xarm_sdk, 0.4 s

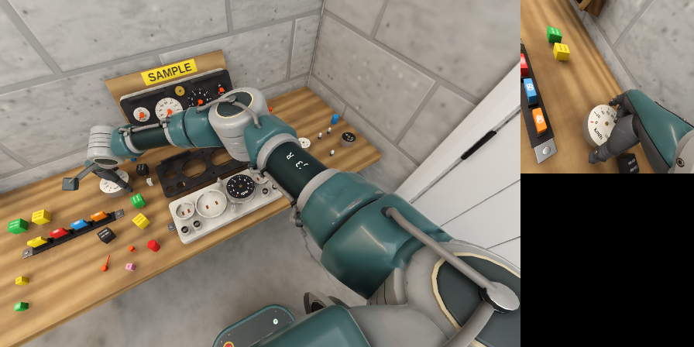R 635 201 26, 0 0 -100, 78 62 0, 67, tips 15 -9 124, 15 103 125, 6 44 74, -10 40 66, -22 39 60. Base. Camera 120 -32 596, 51 -25 -82, -43 -90 0
arm.set_servo_cartesian([634.9, 200.7, 26.4, 179.9, 0.0, 128.5])
arm.set_gripper_position(598)
arm.move_thumb(15.2, -9.2, 123.8)
arm.move_index(15.1, 102.8, 124.7)
arm.move_middle(6.4, 43.9, 74.1)
arm.move_ring(-10.1, 40.0, 65.7)
arm.move_little(-21.6, 38.7, 59.6)
base.move(0.0, 0.0, 0.0)

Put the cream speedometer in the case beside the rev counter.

arm.set_servo_cartesian([635.4, 200.6, 24.7, 179.8, 0.0, 128.5])
arm.set_gripper_position(597)
arm.move_thumb(15.4, -9.1, 123.5)
arm.move_index(15.1, 102.9, 124.8)
arm.move_middle(6.4, 43.7, 73.7)
arm.move_ring(-10.2, 40.1, 65.5)
arm.move_little(-21.5, 39.3, 59.4)
